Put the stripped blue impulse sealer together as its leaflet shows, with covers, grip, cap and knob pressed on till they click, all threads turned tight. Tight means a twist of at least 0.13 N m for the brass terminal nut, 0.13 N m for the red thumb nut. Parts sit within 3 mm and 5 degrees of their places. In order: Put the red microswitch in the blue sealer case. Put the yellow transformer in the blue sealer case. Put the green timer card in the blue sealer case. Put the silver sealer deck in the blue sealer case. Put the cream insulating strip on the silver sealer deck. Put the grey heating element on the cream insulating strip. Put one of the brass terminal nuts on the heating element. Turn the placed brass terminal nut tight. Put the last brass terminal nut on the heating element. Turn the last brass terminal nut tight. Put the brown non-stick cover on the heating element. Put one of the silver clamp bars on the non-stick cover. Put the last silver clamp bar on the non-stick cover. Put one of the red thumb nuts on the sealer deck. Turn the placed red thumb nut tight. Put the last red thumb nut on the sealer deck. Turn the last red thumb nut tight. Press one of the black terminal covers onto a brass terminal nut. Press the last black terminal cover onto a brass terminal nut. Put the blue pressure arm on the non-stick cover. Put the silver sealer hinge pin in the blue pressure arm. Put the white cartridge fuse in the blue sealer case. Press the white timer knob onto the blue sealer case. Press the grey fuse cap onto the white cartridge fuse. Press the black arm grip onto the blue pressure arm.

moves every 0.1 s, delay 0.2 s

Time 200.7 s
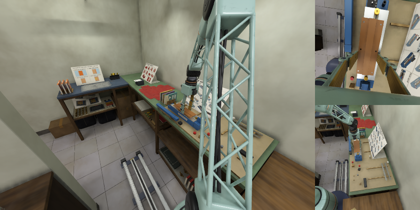C532 R563633448500600500585500553079e549472359

R500492501
R501485501
R503485502500501500500
R505494503
R504504503
R502508502
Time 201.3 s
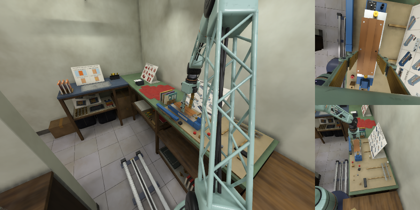C532 R563629448500600500585500552079e549470357

R501507501
R500504500
hold
hold
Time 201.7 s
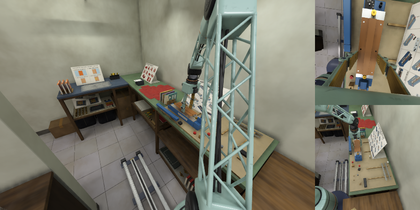C532 R564631449500600500585500552079e550472359

hold
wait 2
R501503500
R501507500499500500500
R501509501
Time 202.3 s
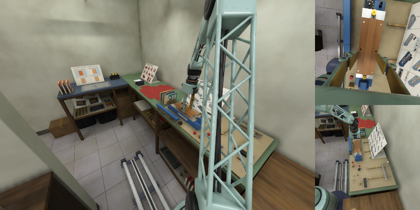C532 R564631449500600500585500552079e550472359

R500509500
R500508500
R500507500
R500504500
